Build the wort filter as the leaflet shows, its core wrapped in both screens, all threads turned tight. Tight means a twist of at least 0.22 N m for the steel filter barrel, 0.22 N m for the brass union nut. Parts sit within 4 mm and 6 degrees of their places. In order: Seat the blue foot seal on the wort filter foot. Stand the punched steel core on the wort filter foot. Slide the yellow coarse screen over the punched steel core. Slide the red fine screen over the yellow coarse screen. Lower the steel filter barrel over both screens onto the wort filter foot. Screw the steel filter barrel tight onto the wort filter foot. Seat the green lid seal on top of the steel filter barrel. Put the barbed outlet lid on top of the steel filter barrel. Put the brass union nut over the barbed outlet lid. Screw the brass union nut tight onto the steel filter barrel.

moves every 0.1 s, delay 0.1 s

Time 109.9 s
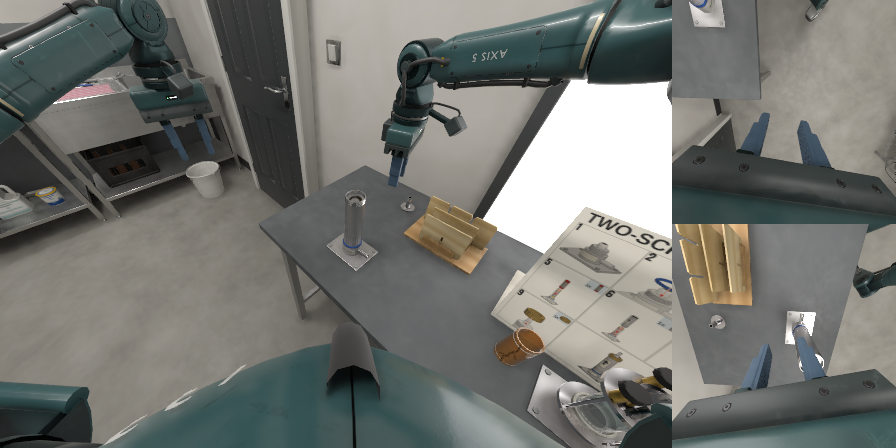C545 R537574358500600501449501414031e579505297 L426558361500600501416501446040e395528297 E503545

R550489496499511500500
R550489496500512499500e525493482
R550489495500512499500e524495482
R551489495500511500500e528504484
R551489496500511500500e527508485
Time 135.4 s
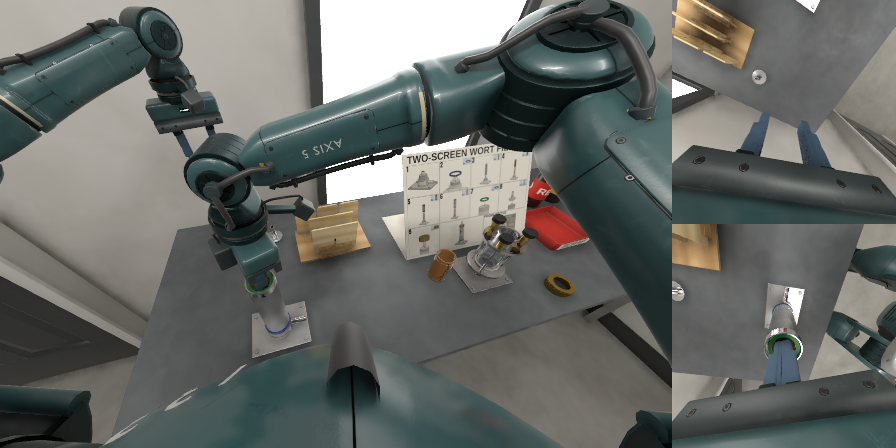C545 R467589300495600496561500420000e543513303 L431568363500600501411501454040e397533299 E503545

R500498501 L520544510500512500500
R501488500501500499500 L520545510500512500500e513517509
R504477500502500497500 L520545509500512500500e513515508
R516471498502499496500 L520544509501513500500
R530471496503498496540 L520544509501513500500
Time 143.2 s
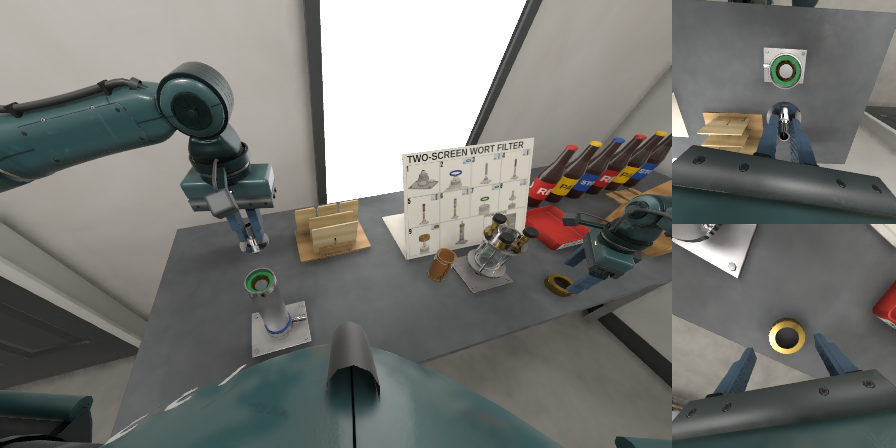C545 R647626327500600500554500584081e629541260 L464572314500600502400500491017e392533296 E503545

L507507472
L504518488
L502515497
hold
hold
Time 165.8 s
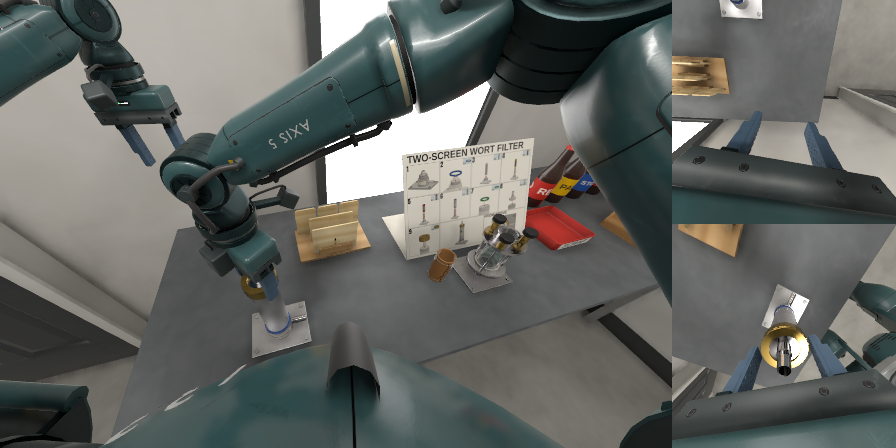C545 R467588300500600500586500448066e534501294 L416558351501600501400501492060e385529288 E503545

R500500500501445500500
R500500501501444500500
R501500500500444499500
R501500500500445499500
R500500501500445500500
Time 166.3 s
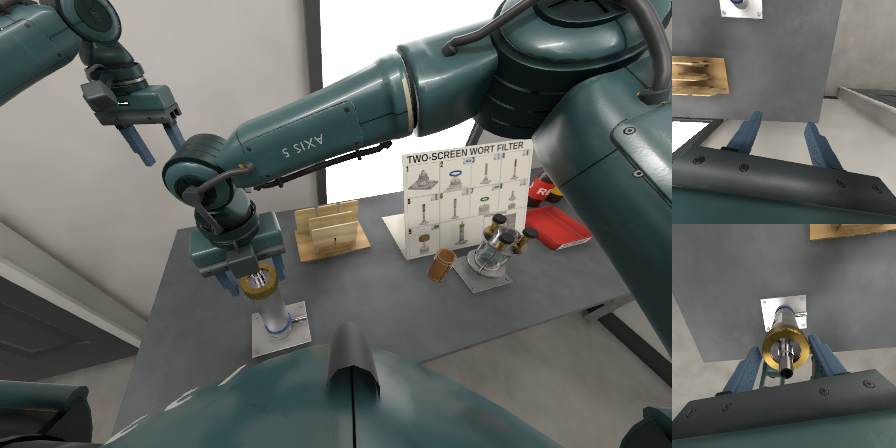C545 R467588300500600500582500557066e539511301 L416558352501600501400501491060e385529288 E503545

R500500500500445500500e503510505
R500500500500445500500
R500500500500445499500
R500501500500444499500
R500501500500444500500
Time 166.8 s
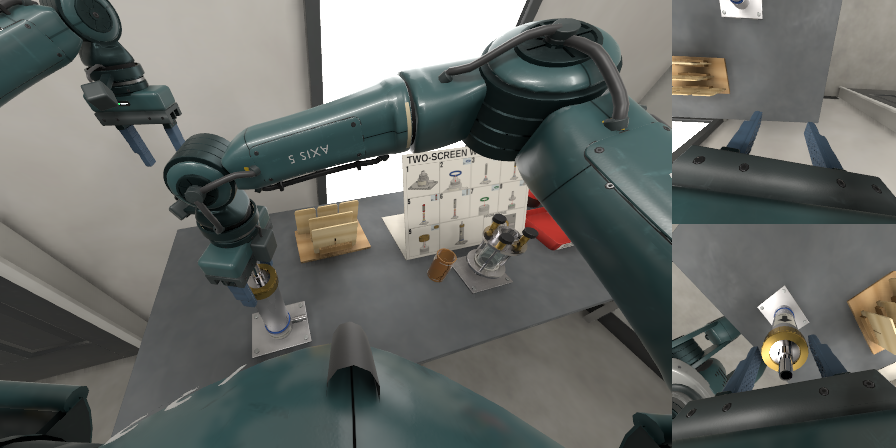C545 R467589300501600500502500600066e540516303 L416558352501600501400501491060e385529288 E503545

R500500500500445500500
R501500500500445500500
R500500500500445499500
R500500500500444499500
R500500500500444500500e501506502
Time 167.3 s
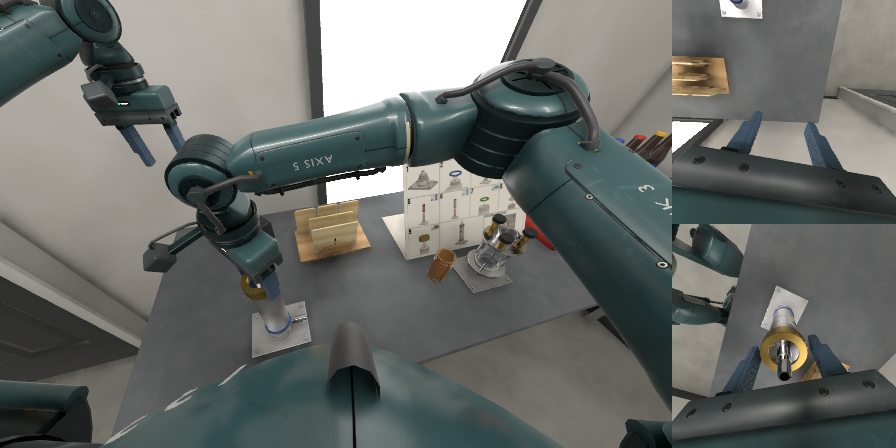C545 R467589300500600501415500552066e541522305 L416558352501600501400501491060e385529288 E503545

R500500501500445500500
R500500500500445499500
R500500500500445499500
R500500500499445500500
R501501500499445500500
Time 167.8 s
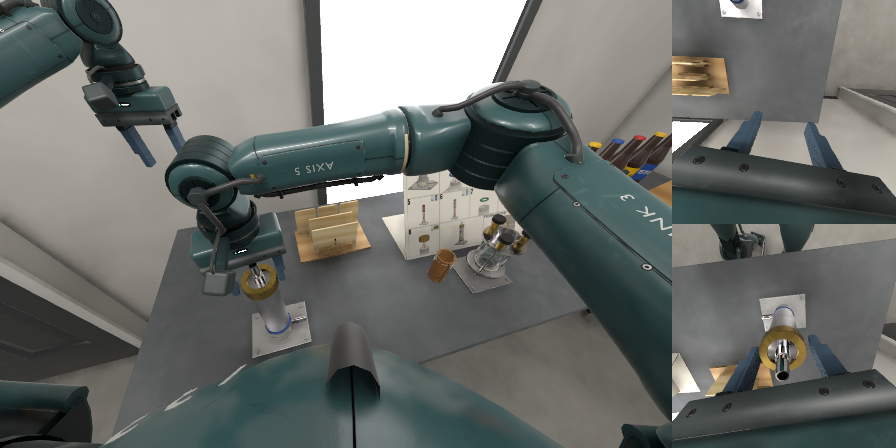C545 R467589300500600500417500444066e542527306 L416558352501600501400501491060e385529288 E503545

R500500500500449500500
R500500500500468500500
R500500500500488499500
R500500500
hold
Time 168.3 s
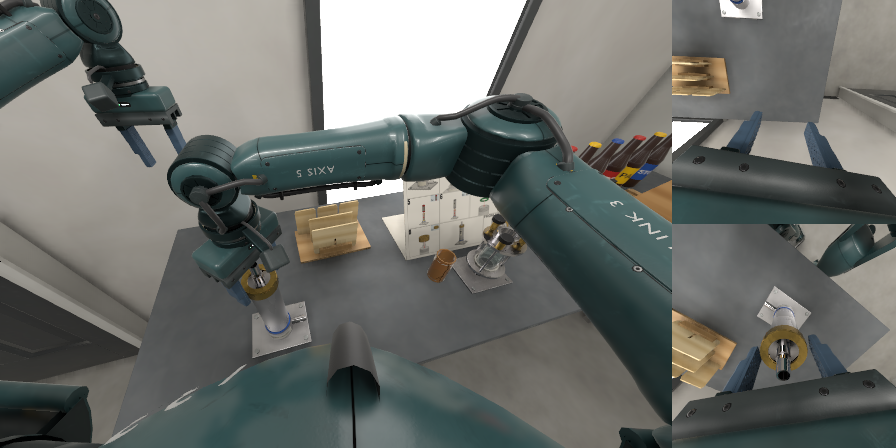C545 R467589300500600500455500411066e542529307 L416558352501600501400501491060e385529288 E503545

hold
hold
R500500500500518501483
R500500500500537501500
R500500500500548500500
R500500499500552500500e498491498
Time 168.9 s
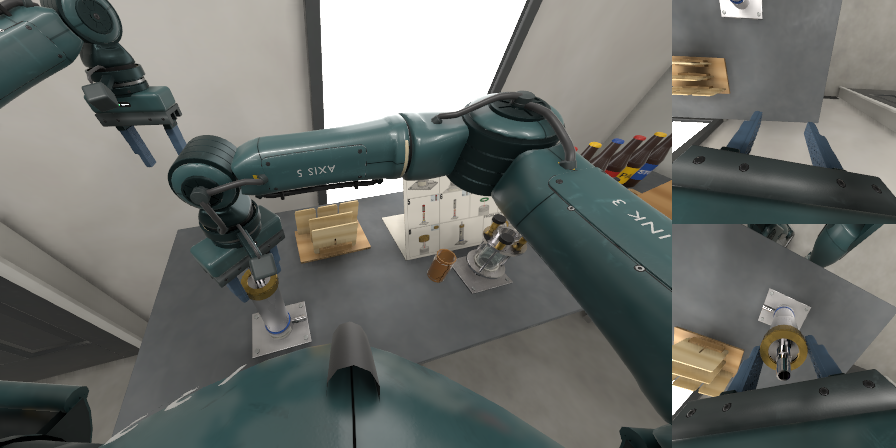C545 R467589300500600500432500426058e542528306 L416558352501600501400501491060e385529288 E503545

R500500499500555500500
R499500499500556500500
R499499499500555500500
R499499499500555500500
R499499499500556500500
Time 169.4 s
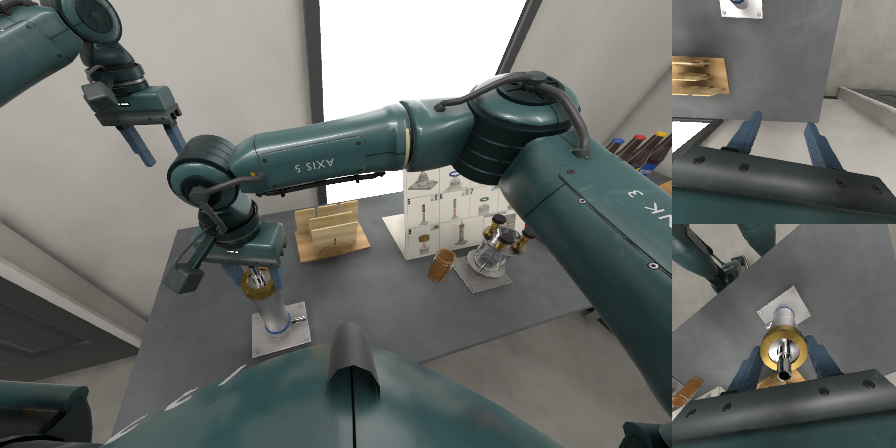C545 R467589300500600500402500519058e541524305 L416558351501600501400501491060e385529288 E503545

R498499499500556500500
R498499499501555500500e497488496
R498499499501555501500
R498499499501555501500
R497499499501555501500
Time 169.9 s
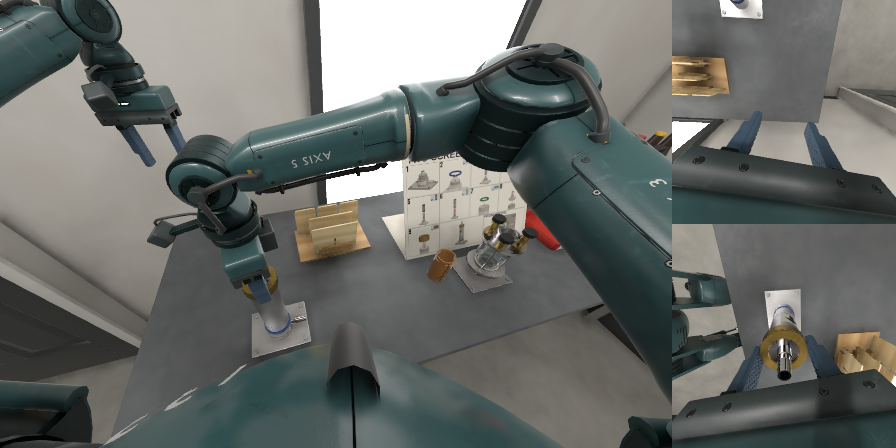C545 R467589300501600500477500597058e540518304 L416558351501600501400501491060e385529288 E503545

R497499499501556501500
R497498499501556501500e496485494
R497498499501555501500
R497498500501555501500
R497498500501555500500
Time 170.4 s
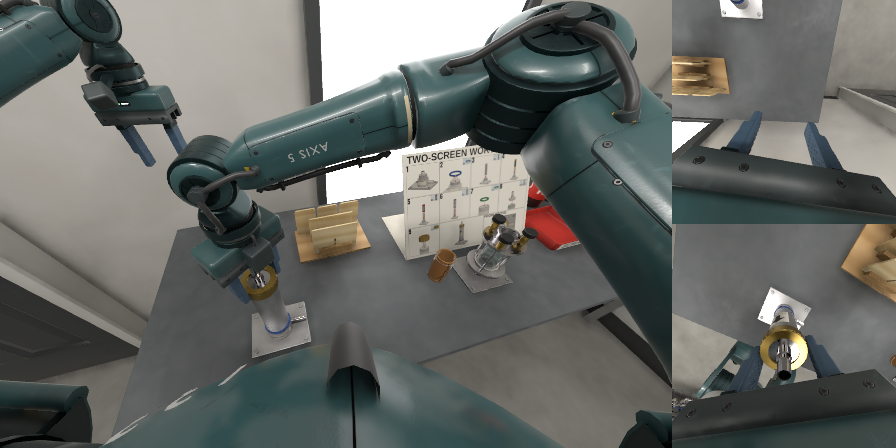C545 R467589300501600499565500576058e539513302 L416558352501600501400501491060e385529288 E503545

R497498500501556500500
R497498500501556500500
R497498500501555500500
R497498499501552500500e491482488
R497498499500545501500
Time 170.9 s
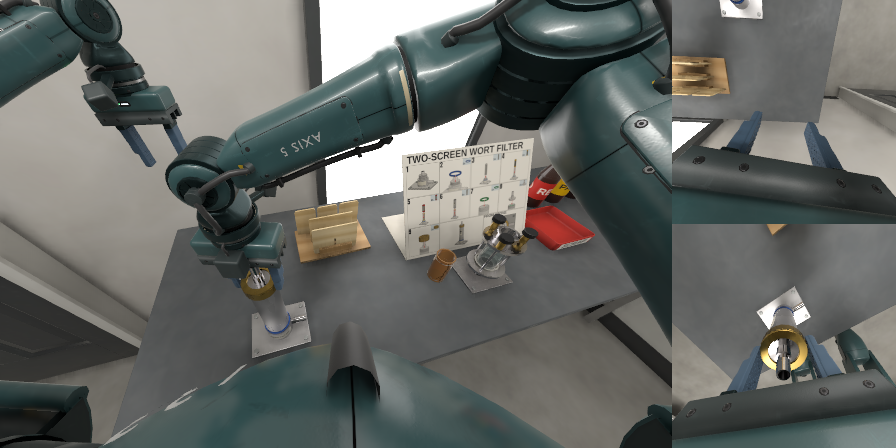C545 R467589300501600500597500475057e536504297 L416558352501600501400501491060e385529288 E503545

R497498499500528501500
hold
hold
hold
R498499501500502500514
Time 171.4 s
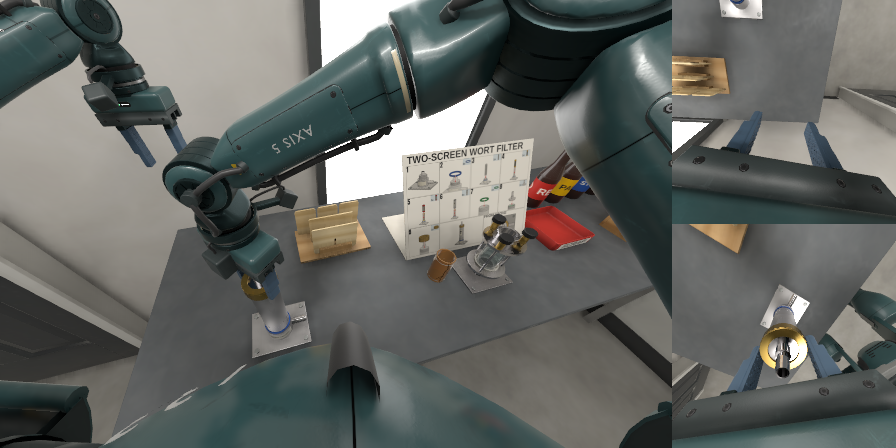C545 R467589300501600500584500446058e535502295 L416558352501600501400501491060e385529288 E503545

hold
R499499500
R500498500
R500488500
R500476500
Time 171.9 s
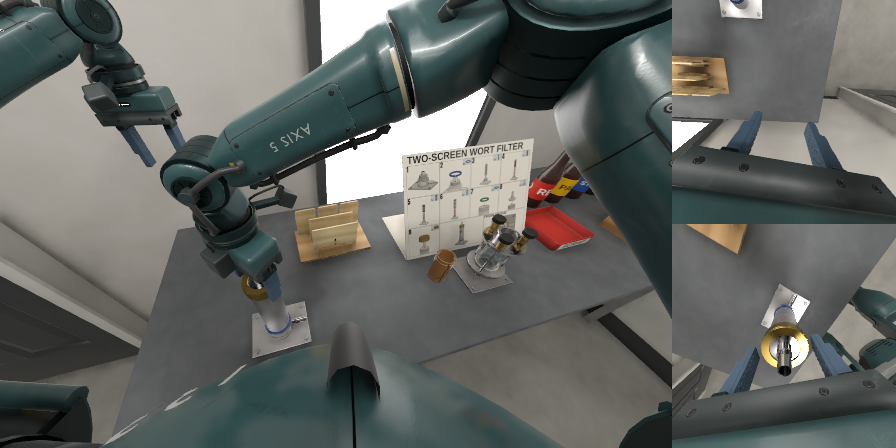C545 R467588300501600500583500445072e535501295 L416558352501600501400501491060e385529288 E503545

R502464500
R505456499
R519460498
R535470497500500500538
R546481496
